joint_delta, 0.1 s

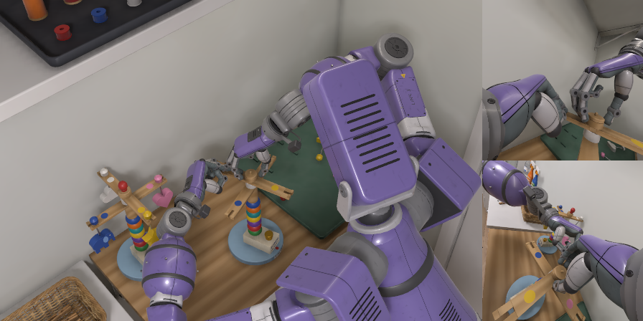R joints 142 45 -99 127 86 -61 50, 419 -33 291, 1 1 -100, 79 61 2, 36, tips 14 21 124, 24 72 125, 7 72 125, -10 40 66. L joints 83 49 -64 107 137 -24 -15, 480 -15 276, -22 -87 -44, -75 43 -50, 0, tips 21 -44 81, 17 -51 125, 6 -44 74, -10 -40 66. Torso joints 461. Base. Camera -219 680 1344, 47 -50 -72, -77 -63 -6

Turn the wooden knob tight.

R500499499499499499504499t501502500i500499500m500499500r500500499 L499500500499500499499500t500500500i499496500m500500500r500500500 B500500500
